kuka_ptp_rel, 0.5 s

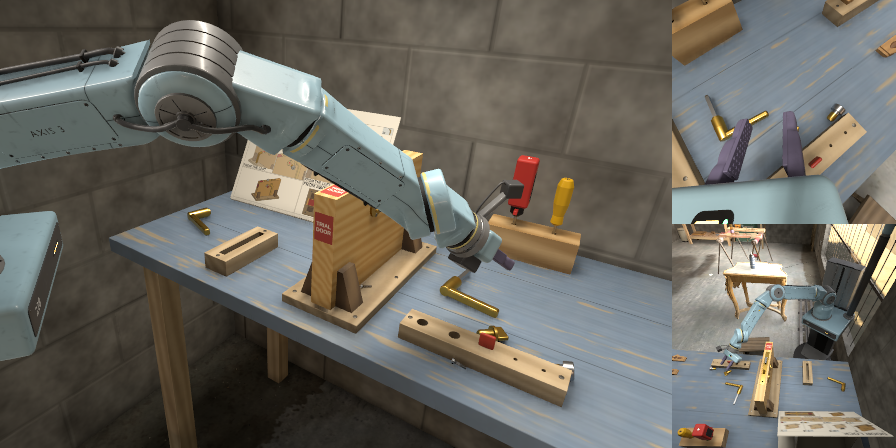R joints 32 71 31 62 84 -4 52, 848 -216 145, 81 -4 -58, 8 -98 18, 37. Torso joints 577. Base. Camera 353 -684 486, 36 83 -42, 92 -38 5

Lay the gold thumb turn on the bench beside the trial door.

PTP_REL {A1 -4.30, A2 3.08, A3 -3.90, A4 -1.85, A5 14.72, A6 -17.85, A7 2.45}
